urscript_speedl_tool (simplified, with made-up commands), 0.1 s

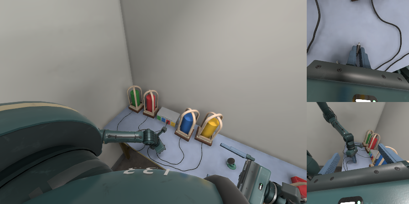R 229 401 129, -77 7 63, 55 -43 72, 110. L 58 659 304, 40 89 21, 46 0 -89, 10. Base. Head 31 42. Camera 675, 0 67 74, 100 0 0

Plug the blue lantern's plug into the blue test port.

right: speedl(in_tool([0.000, 0.000, 0.000, 0.00, 0.00, 0.00]), a=5)
right: rq_move(0)
left: speedl(in_tool([0.055, -0.017, -0.085, 0.00, 0.00, 0.00]), a=5)
left: rq_move(255)
set_base([0.000, 0.000, 0.00])
set_head([0.00, 0.00])
